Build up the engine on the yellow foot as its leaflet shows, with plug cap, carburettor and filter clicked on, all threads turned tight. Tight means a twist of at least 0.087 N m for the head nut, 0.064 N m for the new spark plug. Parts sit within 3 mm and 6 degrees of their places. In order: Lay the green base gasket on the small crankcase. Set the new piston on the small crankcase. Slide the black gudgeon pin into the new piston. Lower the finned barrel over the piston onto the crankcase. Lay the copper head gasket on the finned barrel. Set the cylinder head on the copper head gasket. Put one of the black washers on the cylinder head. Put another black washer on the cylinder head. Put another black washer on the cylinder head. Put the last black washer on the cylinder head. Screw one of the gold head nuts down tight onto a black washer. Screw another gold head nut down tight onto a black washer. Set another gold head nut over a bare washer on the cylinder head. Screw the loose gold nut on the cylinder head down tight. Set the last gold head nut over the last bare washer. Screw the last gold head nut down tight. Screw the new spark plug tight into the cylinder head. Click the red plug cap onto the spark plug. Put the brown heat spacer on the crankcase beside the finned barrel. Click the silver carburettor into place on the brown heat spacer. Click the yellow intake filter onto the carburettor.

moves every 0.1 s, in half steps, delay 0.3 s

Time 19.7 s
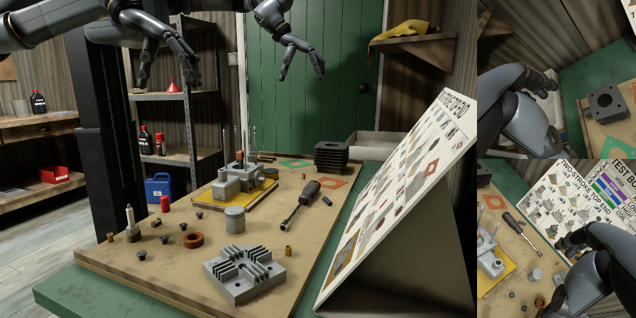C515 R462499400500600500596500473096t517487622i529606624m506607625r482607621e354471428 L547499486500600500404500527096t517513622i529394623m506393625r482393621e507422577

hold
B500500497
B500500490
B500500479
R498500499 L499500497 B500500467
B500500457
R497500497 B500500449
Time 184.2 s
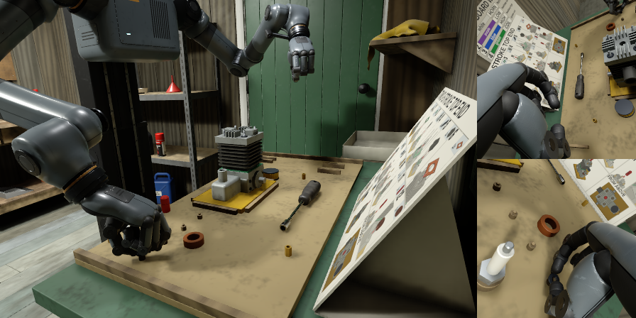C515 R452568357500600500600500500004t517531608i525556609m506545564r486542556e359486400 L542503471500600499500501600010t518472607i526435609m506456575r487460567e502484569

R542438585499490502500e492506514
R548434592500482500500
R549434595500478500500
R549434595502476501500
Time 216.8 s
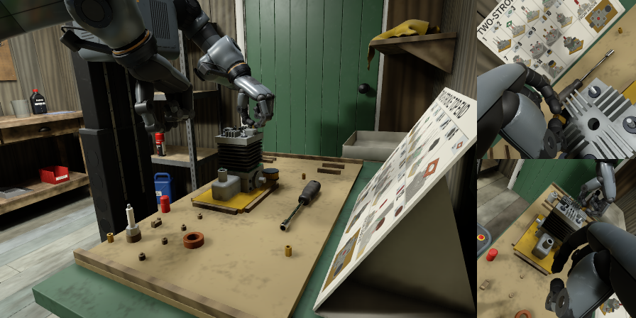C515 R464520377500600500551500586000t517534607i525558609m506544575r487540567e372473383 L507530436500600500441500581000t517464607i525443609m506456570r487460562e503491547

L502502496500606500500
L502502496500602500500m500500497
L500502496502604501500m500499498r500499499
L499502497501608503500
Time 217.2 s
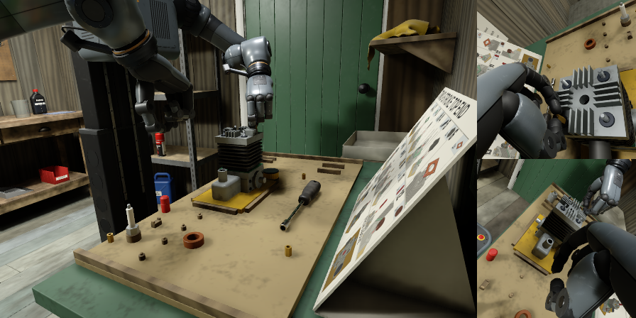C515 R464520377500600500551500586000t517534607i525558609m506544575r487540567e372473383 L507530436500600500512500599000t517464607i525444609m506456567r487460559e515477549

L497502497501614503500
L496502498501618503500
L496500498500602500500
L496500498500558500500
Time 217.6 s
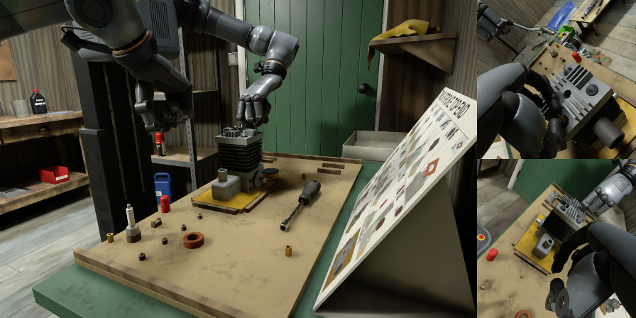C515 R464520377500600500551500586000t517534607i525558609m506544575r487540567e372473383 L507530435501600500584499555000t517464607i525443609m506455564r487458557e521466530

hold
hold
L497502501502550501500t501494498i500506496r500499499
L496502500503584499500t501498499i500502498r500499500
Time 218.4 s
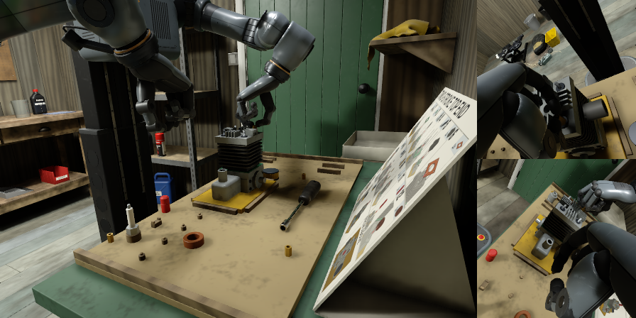C515 R464520377500600500551500586000t517534607i525558609m506544575r487540567e372473383 L506530435501600500595500468000t517464607i525443609m506455564r486457557e517464510

L506500505500382500500i500498500
L502500501497384501500
L500500500497388501500t500499500e482530597
L499500502497392501500
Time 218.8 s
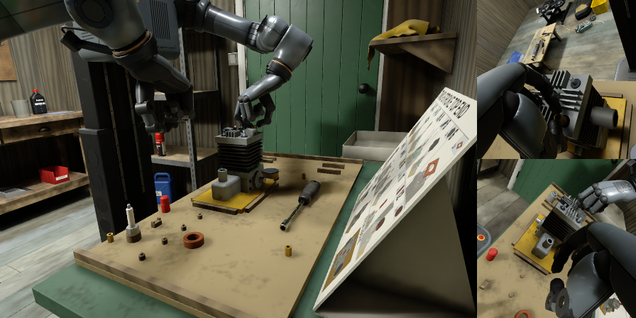C515 R464520377500600500551500586000t517534607i525558609m506544575r487540567e372473383 L507530435501600501594499533001t517466607i525441609m506455564r487458557e521466526

L501500503498394499500e459558560
L500500504498396499500
L498500504498394499500i500499501
L499500502499388497500
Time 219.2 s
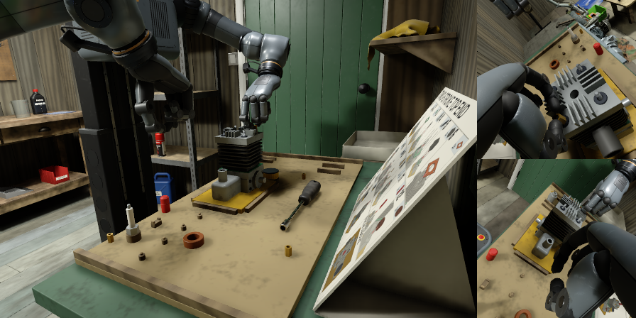C515 R464520377500600500551500586000t517534607i525558609m506544575r487540567e372473383 L507530435500600501539499592001t517466607i525441609m506455564r487458557e518472545

L499500502499382497500t500497501m500501511r500501509
L499500502499378497500t500496501
L498500504499378497500t500501501i500501500r500501507
L497500503501378498500t501499499i500504498m500500502r500500502e429548401
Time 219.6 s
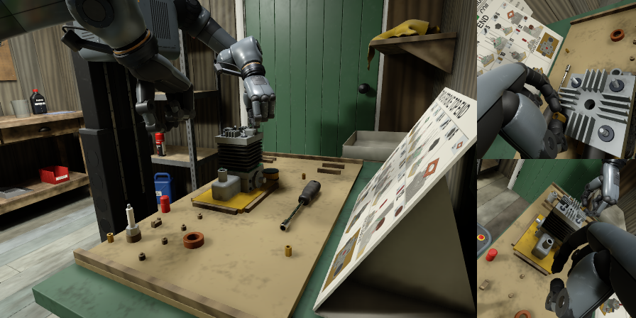C515 R464520377500600500551500586000t517534607i525558609m506544575r487540567e372473383 L508530437499600500453499588001t517466607i525440609m506455564r487458558e502492547

L496500500502416496500t501496498i499506497m500500497r500500498
L499500497502506496500t501493497i499507496r500500497
L503500497501584498500t501494497m500500497r500500497
L505500502500614500500t502493497m500500497r500500497e571450590
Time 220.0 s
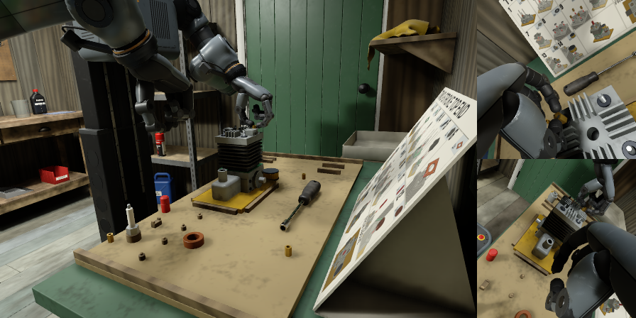C515 R464520377500600500551500586000t517534607i525558609m506544575r487540567e372473383 L507530437499600498404499529000t517465607i525442609m506456574r487460566e490502534

L506500501500620500500m500500497r500500497
L505502498500620500500m500500497r500500497
L502502496499618502500i499507497m500500497r500500497
L502502496499614502500
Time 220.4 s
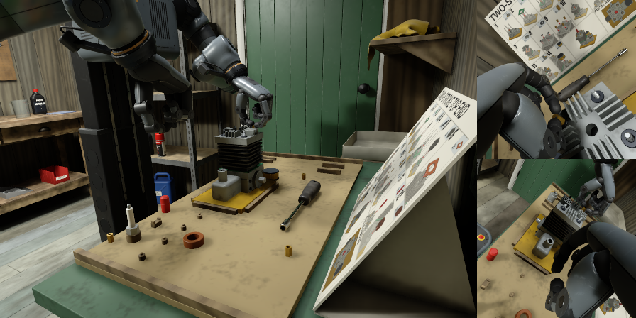C515 R464520377500600500551500586000t517534607i525558609m506544575r487540567e372473383 L507530437500600500429500571000t517463607i525443608m506456570r487460562e501494545

L502502496499610502500m500500497r500499498
L502502496499604502500
L502502496500600500500
L500502496500604500500m500499499r500499499
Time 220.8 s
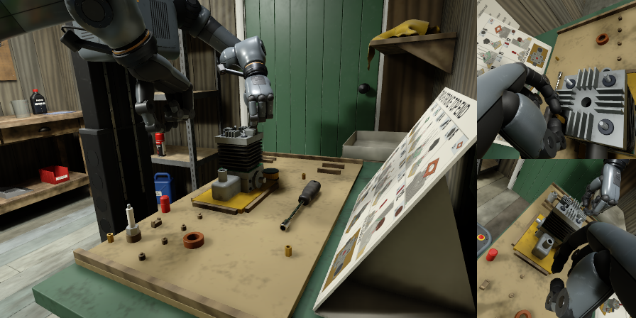C515 R464520377500600500551500586000t517534607i525558609m506544575r487540567e372473383 L507530436500600500508500600000t517464607i525443609m506456566r487460559e516475549

L498502495501610503500
L495502496501616503500
L495502496502620501500t501494498r500499499
L495502498500620500500t501497499i500503498
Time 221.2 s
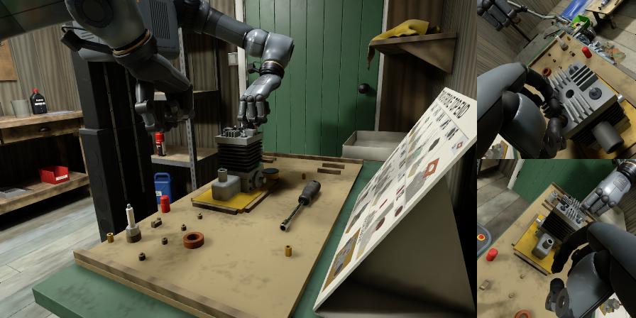C515 R464520377500600500551500586000t517534607i525558609m506544575r487540567e372473383 L507530436501600500568499574000t517464607i525443609m506456564r487458558e521467539

L492500498500620500500t500501500i500500499r500501500
L494500499502566501500i500499500r500501501
L497500497502480501500t500502500i500498501
L502500501502422501500t500501500i500498501e518510566
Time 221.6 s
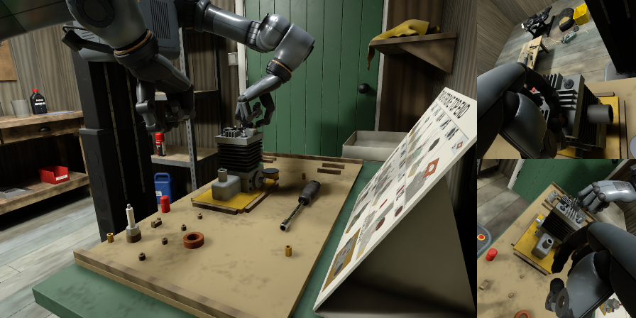C515 R464520377500600500551500586000t517534607i525558609m506544575r487540567e372473383 L507530436501600499600499496000t517464607i525443609m506455564r486457556e519465517

L505498504500404500500
L505498504500402500500i500498500
L504500502500402500500t500500501i500500501m500501503r500501502
L503500499498402499500t500495501i499505500m500501511r500502509
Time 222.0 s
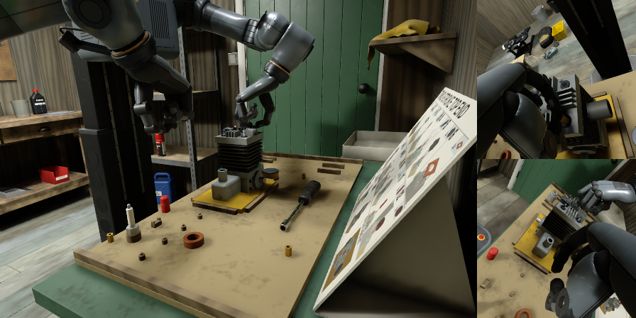C515 R464521376500600500551500586000t517534607i525558609m506544575r487540567e372473383 L506530435500600500600500503001t517466607i525442609m506455564r487458557e520466520

L502502501498402499500
L501502503497404501500t501500500i500501499r500500506
L502502505497404501500t501498498i500502498m500500501r500499501
L499502502497452501500t502495496i500505496m500500497r500500497
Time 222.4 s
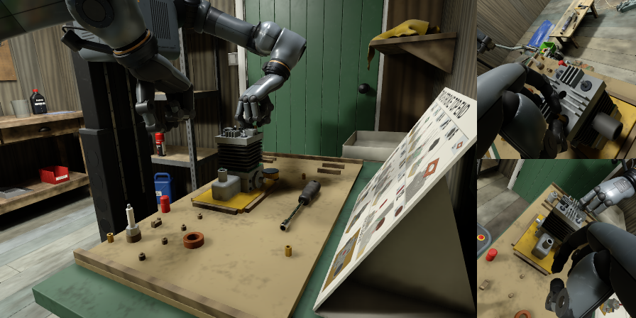C515 R464520377500600500551500586000t517534607i525558609m506544575r487540567e372473383 L507530435501600501578499562000t517465608i525442610m506457568r487460561e521468535

L498502499498530499500t501493496i499508496r500500497
L497502497500580500500m500500497r500500497
L497502497500594500500m500500497r500500497
L497500497500598500500m500500497
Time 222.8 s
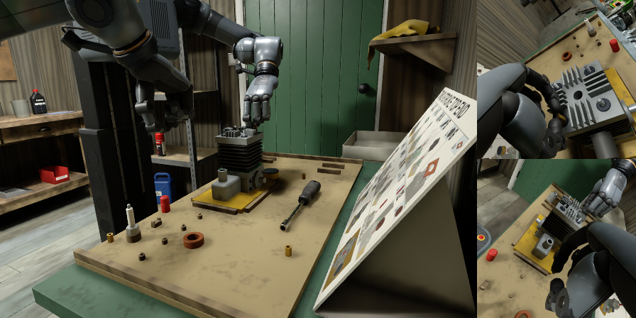C515 R464520377500600500551500586000t517534607i525558609m506544575r487540567e372473383 L507530436500600500532500595000t517464607i525442609m506457573r487459565e519470547

L496500498500598500500m500500497r500500497
L495500498502598501500m500500497
L495500498502600501500t501494498m500500497r500500498
L494500499502600501500t501497499i500503498m500500499r500500499
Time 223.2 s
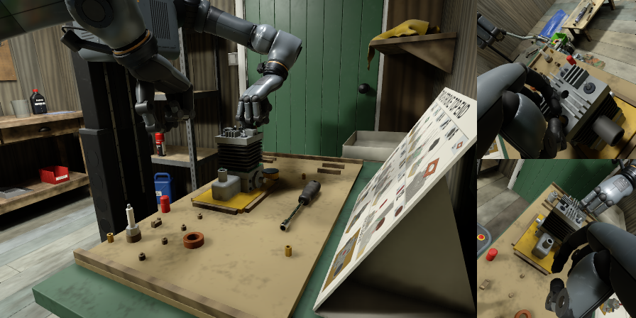C515 R464520377500600500551500586000t517534607i525558609m506544575r487540567e372473383 L507530435501600500582499557000t517464606i525443609m506456569r487460561e522465533

L496500500500596500500t499500500i500499500m500500502r500500501
L496500500500542500500t500501500e490490465
L498500499501456498500t499502500i500498500
L504500502503400499500
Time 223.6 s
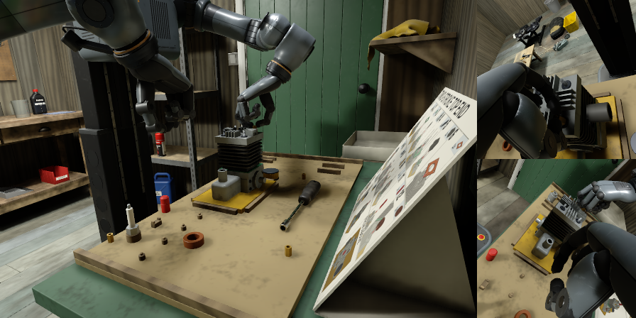C515 R464521377500600500551500586000t517534607i525558609m506544575r487540567e372473383 L506530435500600500598500480000t518465607i525444609m506456566r487460559e518463510

L507500503500382500500e522512607
L506500505500382500500i500499500e516506613
L505500502500382500500t500499500e507504609
L502500501498388499500r500500501e494514599
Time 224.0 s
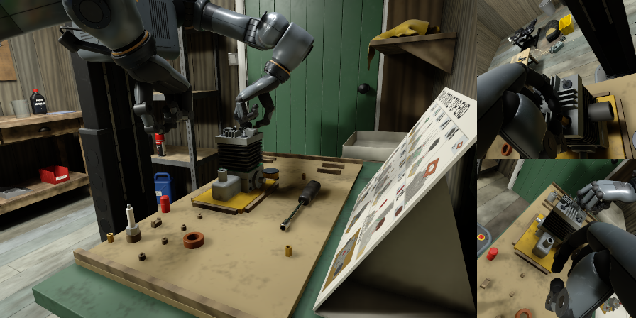C515 R464521376500600500551500586000t517534607i525558609m506544575r487540567e372473383 L506530435501600500600499504001t517466607i525442609m506456568r487460560e520465518

L500498500498394499500i500499500e479536585
L499500502497398501500
L501500503496398500500e455568550
L500500504496396498500t501499501i500501501m500500507r500500506
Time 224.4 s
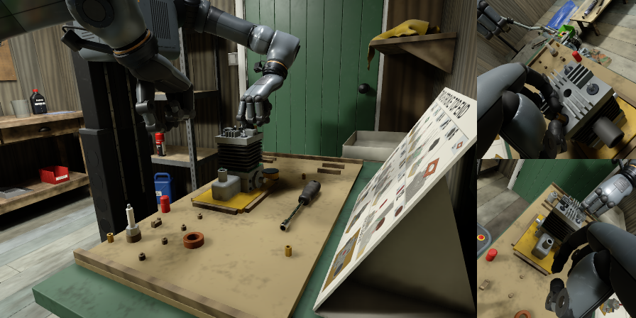C515 R464520377500600500551500586000t517534607i525558609m506544575r487540567e372473383 L508530435501600502563498578001t517466607i525441609m506456568r487460560e522466539

L498500504499390497500t501496501i500504501
L499502502501384498500i500504500
L499502502499380497500t500496500i500499500
L501500503500382496500t501499498i500502498
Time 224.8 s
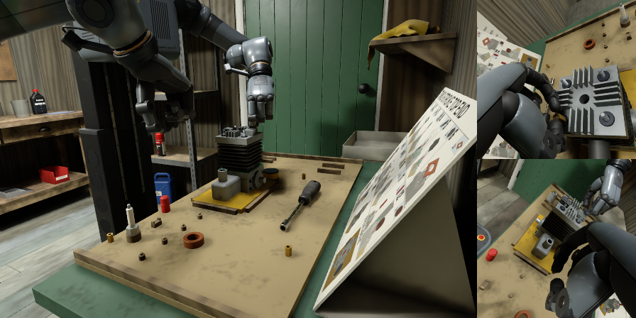C515 R464520377500600500551500586000t517534607i525558609m506544575r487540567e372473383 L507530436499600500482500598000t517465607i525441609m506457572r487460564e509484550

L499500502502418496500t502496497i500505497m500500497r500500497
L500500500501464498500t502493496i499508496
Lm500500497r500500497
Lm500500497r500500497
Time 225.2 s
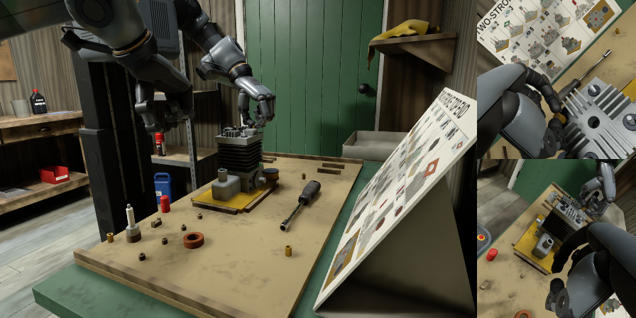C515 R464520377500600500551500586000t517534607i525558609m506544575r487540567e372473383 L507530437499600499419500559000t516463608i525442609m506456575r487460567e498497542

L500500500501502498500t502492496i499508496m500500497r500500497
L500502500501516498500t504485492i499515491m500500497r500500497e514488513
L503504499501536498500t505481489i499518488m500500497r500500497
L503504499500546500500m500500497
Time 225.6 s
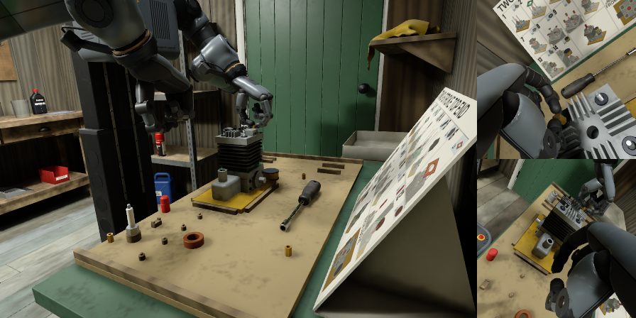C515 R464520377500600500551500586000t517534607i525558609m506544575r487540567e372473383 L507530437500600499411500546000t516464607i525442609m506456571r487459562e495499538

L503504499500550500500t505478487i498520486m500500497r500499498
L503504499500550500500t505476485i498522484m500500497r500499498
L503504499500550500500
L503504499500548500500t506476485m500499498r500499499
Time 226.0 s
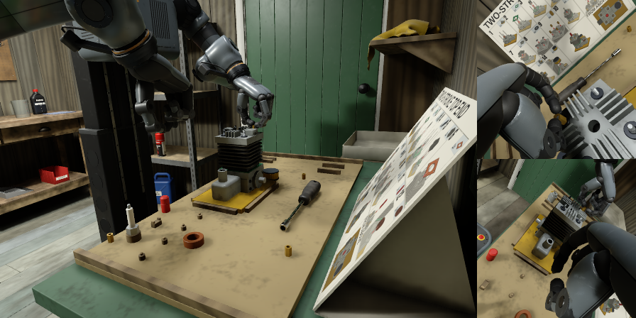C515 R464520377500600500551500586000t517534607i525558609m506544575r487540567e372473383 L508530437500600499426501567000t516464607i525443609m506456567r487459559e500494544

L503504499500548500500
L503504499500550500500e535458514
L503504499500550500500
L501504498502550501500
